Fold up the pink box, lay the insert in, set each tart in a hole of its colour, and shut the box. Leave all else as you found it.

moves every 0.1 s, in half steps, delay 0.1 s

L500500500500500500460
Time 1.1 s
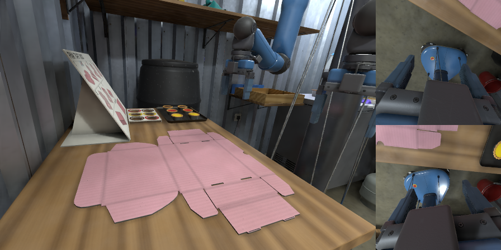C518 R546525420500600500438500578094e604491470 L593529350500600500438500578094e663490383

R508494471496498505500 L490490480499500502460
R519486424490492513500 L477474449493502505460
R526480393486490517500 L467466428492502507500
R526480386486490517500 L467466423491502508460
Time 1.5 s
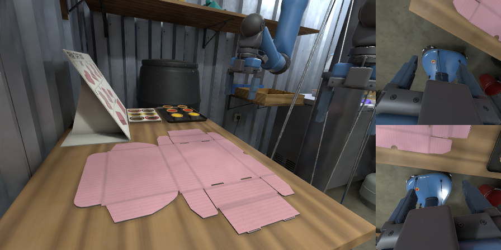C518 R549523409494600495435500576094e603491468 L589526343498600497438501579074e660489381

R528480384486488517500 L467466423491502508460
R529478385485488519500 L465464424491502508460
R530478388484490518500 L466464427489502507462
R528478390485490516500 L467464428491502505500
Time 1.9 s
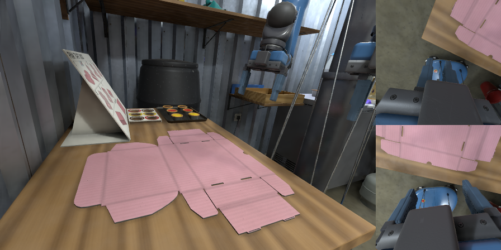C518 R555519384481597484429497570094e601490461 L582518325492599491440502580017e651486374

R520482419489492514500 L475474447493502505500
R508492463 L489488476
hold
hold
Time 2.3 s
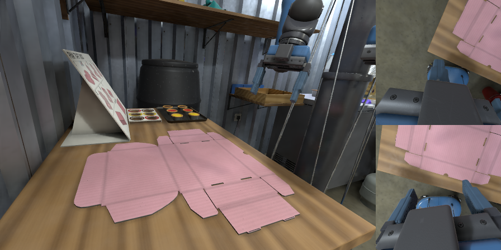C518 R558516369474594477426496567094e601488453 L577514316489599487440503580000e645483368

hold
R502500501
hold
B503503495
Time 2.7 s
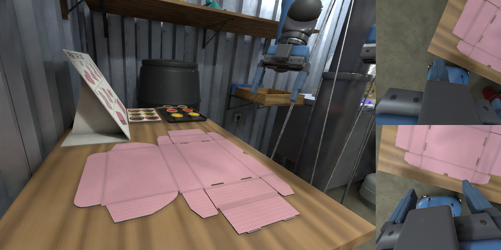C518 R558516370474594477426496567094e601488453 L577514316489599487440504580000e645483368

B509508486
B515514477
B521518470
B526522463
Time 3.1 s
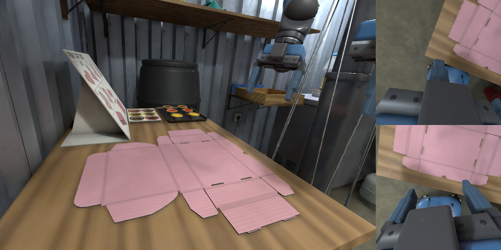C518 R555516370473594478429496570094e601488451 L572513316488598487444504582000e641483364

B529525457
B531528453
B534529450
B535529449
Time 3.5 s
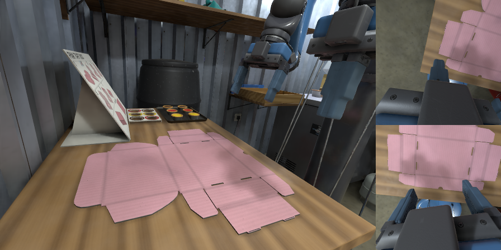C518 R541516366470594482440496580094e598488442 L549514310487599489456504590000e628483350

B534529449
B533528450
L500500500 B531526454
B527523459
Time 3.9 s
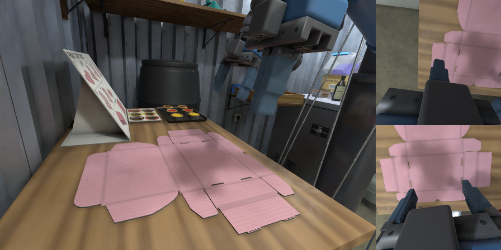C518 R525516366468594487453496588094e594488432 L525514309485599492471504596000e608483336

B522520466
B518516473
B513511481
B507506489
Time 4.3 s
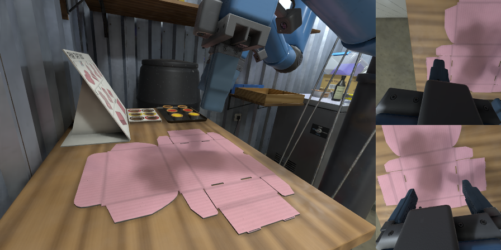C518 R515516367467594490462496593094e590488425 L509514311484599493481504598000e594483329

hold
hold
hold
hold
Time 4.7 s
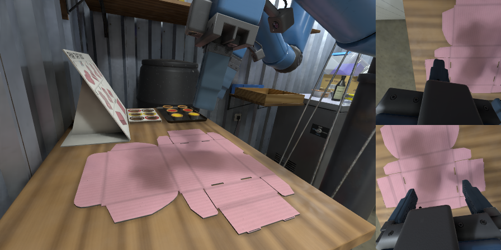C518 R514516368467594491464496593094e589488424 L508514312484599493482504598000e591483328

hold
hold
hold
hold
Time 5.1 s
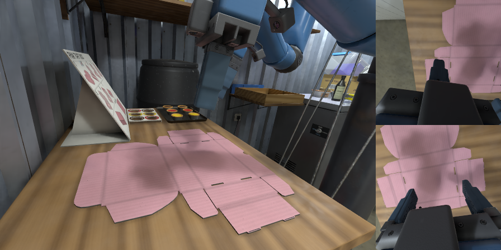C518 R515516368467594491464496593094e590488424 L508514311484599493482504598000e592483328

hold
hold
R500508500e500508500 L500506500e500508500
R500522500e500522500 L500522500e500522500
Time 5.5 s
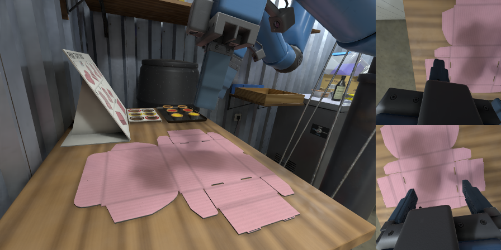C518 R515516368467594491464496593094e590488424 L508514311484599493482504598000e591483328

R500536500e500536500 L500538500e502536500
R500548500e502542502 L500548500e502542500
R500550500e502542502 L500548500e502542500
R500542500e500540500 L500542500e500540500
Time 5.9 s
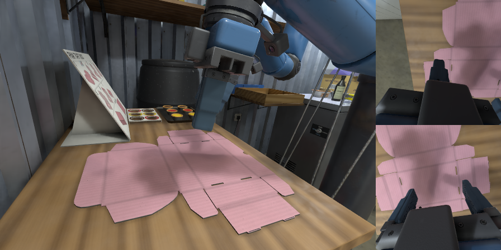C518 R514526368467594491464496593094e590495425 L508523311484599493482504598000e592490328

R500538500e500540500 L502540500e500540500
R500538500e500540500 L502540500e500540500
R500536500e500540500 L500536500e500540500
R500526500e497540497 L500526500e496538499
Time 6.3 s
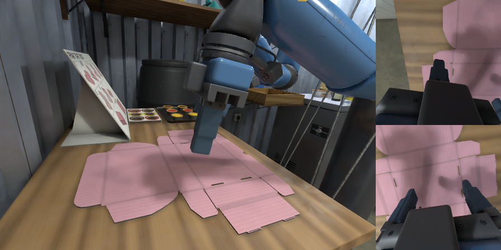C518 R514535368467594491464496593094e590504425 L508532311484599493482504598000e592499328

R500512500e497524497 L500512500e496522499
hold
hold
hold
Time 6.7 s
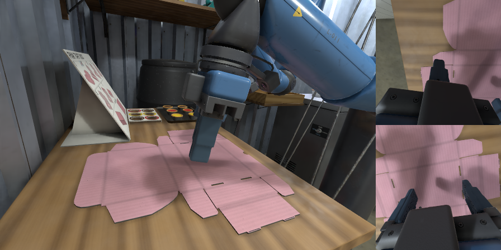C518 R514537368467594491464496593094e589509424 L508535311484599493482504598000e591504328

hold
R502542500 L480522490501500496500
R504580501 L459546479504500491500
R504586501 L454552476504500489500
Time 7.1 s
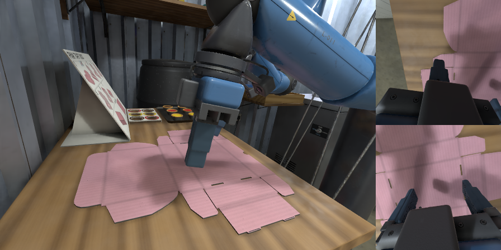C518 R515544368467594491464496593094e590510425 L505538310486599494482503598000e590503327

R502574500 L454550476504500491500
R500556500 L454550476504502491500
R502540500 L456550476504502491500
R502530500 L458546479504500493500
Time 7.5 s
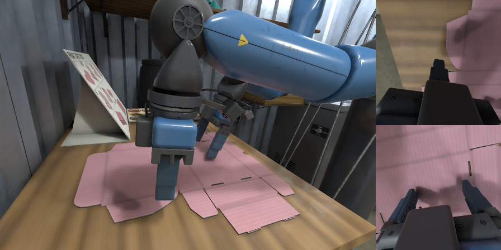C518 R515558368467594491464496593094e593510427 L494550304495600498483502599000e577495323

R502526500 L461542479504500493500
R502530502 L470530486503500495500
R502530502 L485514493
hold
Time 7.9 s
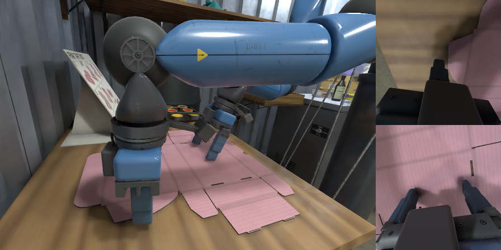C518 R515560368466593487464499593093e593510428 L488557301500600500483500599000e564483319

hold
hold
hold
L495504497
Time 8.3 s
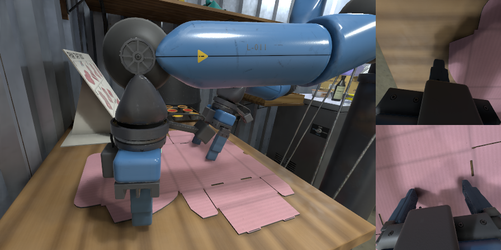C518 R515560368467593487464500593093e594510428 L488557301500600500483500599000e564483319

L493506494
hold
hold
hold
L494514501
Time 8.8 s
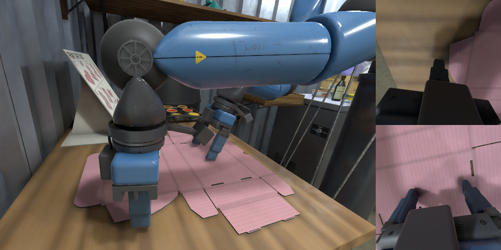C518 R515560368467593487464500593093e594510428 L488558301500600500483500599000e563482318

L491522504500500498500
L491520506
L492516507
L492510510
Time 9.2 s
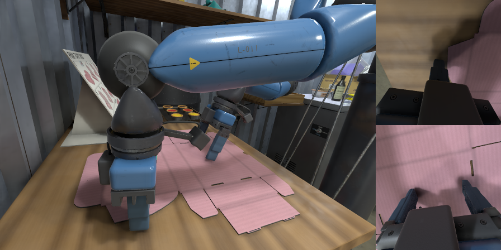C518 R515560368467593487464500593093e594510428 L487561302500600500483500599000e560479318

L491504512
L492502509499500506500
L493500505497500512500
L495500503493496523500
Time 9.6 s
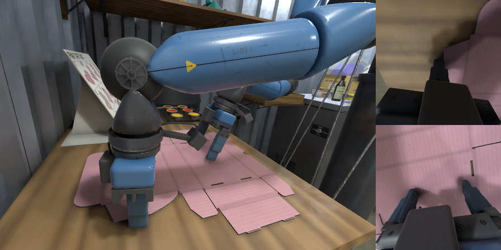C518 R515560368467593487463499593093e594510428 L486561303500600499483501598000e561480320

L495498503489494534500
L497498503491484535500
L497500503505456524500
L498502502526436514500
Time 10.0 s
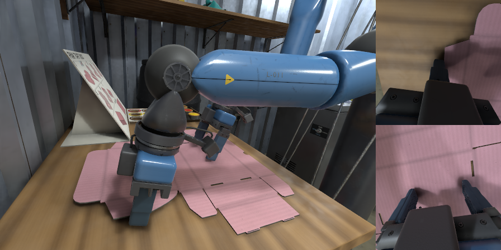C518 R515560368467593487464500593093e593510428 L486561304477597490475504597000e576495324

L498500500548444512500
L498498500570458517500
L502498502585458514500
L505494505591452507500
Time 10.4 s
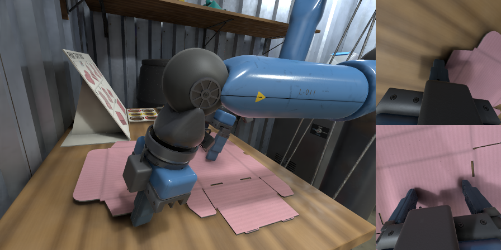C518 R515560368467593487464500593093e594510428 L486560304467594513440469574000e581497320

L509492514593446495500
L516492520591446485500
L520496529576454477500
L523500536559464474500
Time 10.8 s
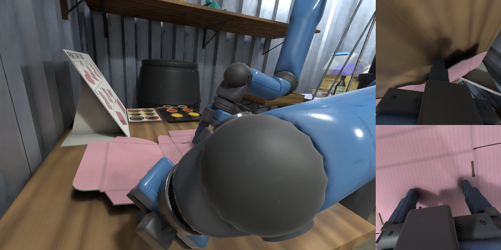C518 R515560368467594487464500593093e594510428 L488558306455573551423439519000e584496310

L519502543549468470500
L514498548542474468500
L515494554531490468500
L519488555518508475500
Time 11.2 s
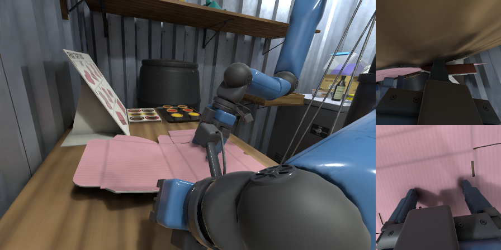C518 R515560368467593487464500593093e593510428 L493557314451555567413463467000e588499311

L524480548500530498500
L533476538488546520500
L535480538480550535500
L533482536479548542500
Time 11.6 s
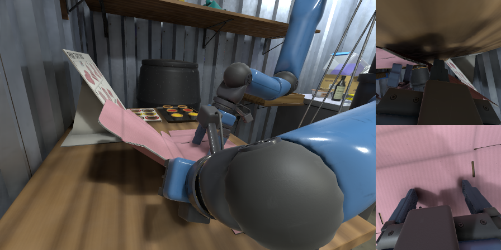C518 R515560368467594488463499593093e594510428 L499552322464555575408466481000e588500313

L532486533480544547500
L530490531477542548500
L532494533473542548500
L532498533472540545500
